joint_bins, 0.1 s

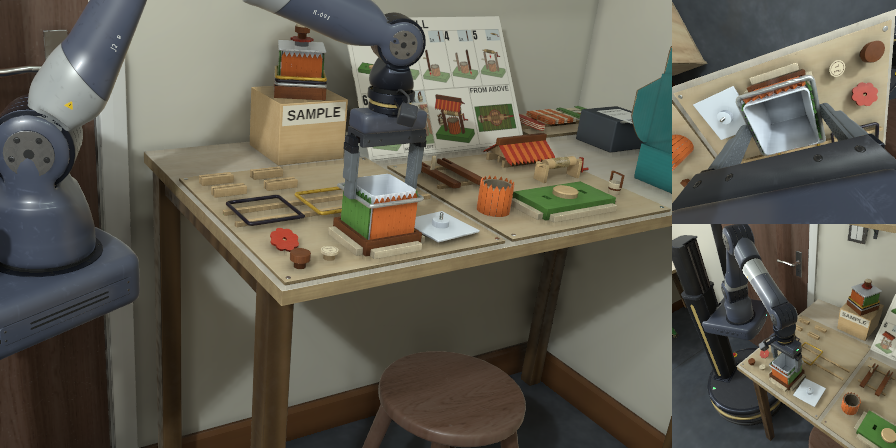R joints 43 38 73 0 70 -109, 428 -341 89, -1 0 -100, -92 39 1, 101. Torso joints 444. Base. Camera -542 -953 507, 75 53 -39, 60 -79 7

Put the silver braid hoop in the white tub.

128 131 131 128 122 128 211 128 128 128 128
